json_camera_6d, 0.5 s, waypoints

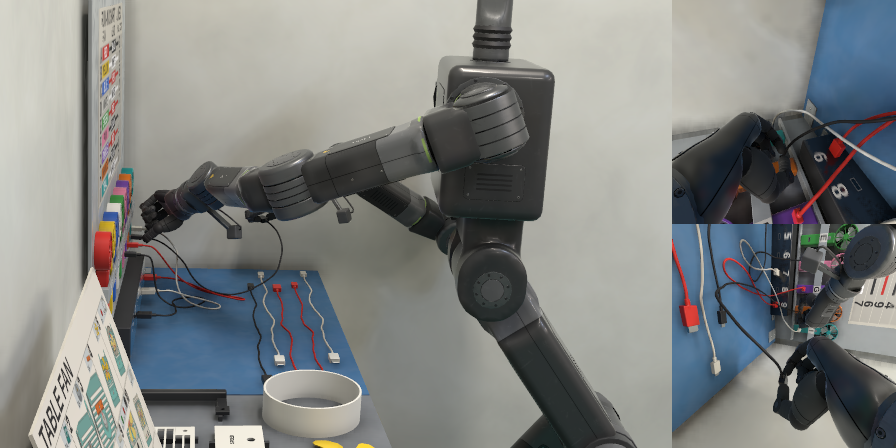R -158 -9 2060, -45 45 77, -84 7 -54, 5, tips 16 33 106, 18 61 107, 7 46 62, -10 44 56, -22 42 51. L -387 31 1953, -80 60 7, 9 24 -97, 0, tips 18 -38 107, 19 -56 108, 7 -44 74, -10 -40 66, -22 -39 60. Base. Camera 601, 6 -97 -23
{"right": {"position": [-0.158, -0.009, 2.060], "rotation": [0.303, 0.887, -0.348, -0.838, 0.074, -0.541], "gripper": 0.005, "thumb": [0.016, 0.033, 0.106], "index": [0.018, 0.061, 0.107], "middle": [0.007, 0.046, 0.062], "ring": [-0.010, 0.044, 0.056], "little": [-0.022, 0.042, 0.051]}, "left": {"position": [-0.387, 0.031, 1.953], "rotation": [0.594, 0.767, 0.244, 0.091, 0.237, -0.967], "gripper": 0.000, "thumb": [0.018, -0.038, 0.107], "index": [0.019, -0.056, 0.108], "middle": [0.007, -0.044, 0.074], "ring": [-0.010, -0.040, 0.066], "little": [-0.022, -0.039, 0.060]}, "base": [0.000, 0.000, 0.000]}

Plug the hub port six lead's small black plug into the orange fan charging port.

{"right": {"position": [-0.157, -0.009, 2.060], "rotation": [0.303, 0.887, -0.348, -0.838, 0.074, -0.541], "gripper": 0.000, "thumb": [0.016, 0.041, 0.101], "index": [0.020, 0.050, 0.101], "middle": [0.007, 0.046, 0.062], "ring": [-0.010, 0.044, 0.056], "little": [-0.022, 0.042, 0.051]}, "left": {"position": [-0.398, 0.030, 1.947], "rotation": [0.593, 0.769, 0.238, 0.090, 0.231, -0.969], "gripper": 0.000, "thumb": [0.017, -0.038, 0.107], "index": [0.019, -0.056, 0.108], "middle": [0.007, -0.043, 0.074], "ring": [-0.011, -0.040, 0.066], "little": [-0.021, -0.039, 0.059]}, "base": [0.000, 0.000, 0.000]}
